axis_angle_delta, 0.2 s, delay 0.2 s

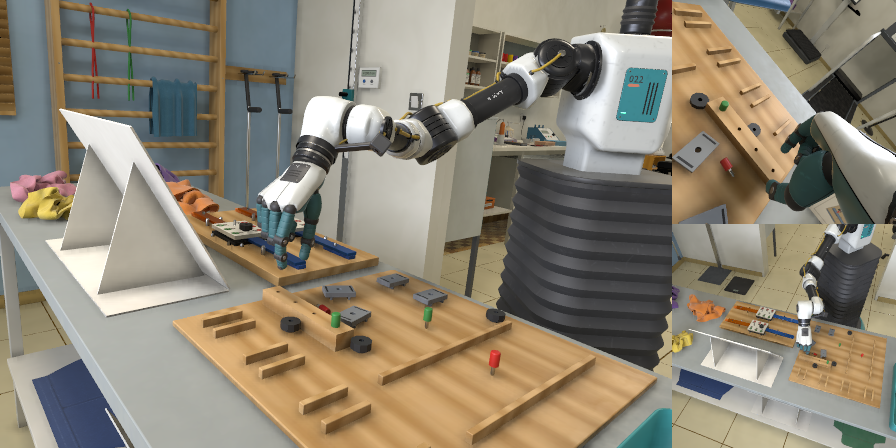R 476 -695 90, 0 0 -100, 87 -50 0, 24, tips 15 20 124, 15 74 126, 6 43 74, -10 40 66, -21 39 59. Base. Camera 1171 -637 315, -97 0 -24, -1 100 7

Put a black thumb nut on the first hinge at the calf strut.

position: 0.0 0.0 0.1; rotation: -0.66 -0.74 -0.15 0.1; gripper: 2.4; thumb: 0.0 0.0 0.0; index: 0.0 0.0 0.0; middle: 0.0 0.0 0.0; ring: 0.0 0.0 0.0; little: 0.1 0.0 0.0
base: 0.1 0.1 9.6
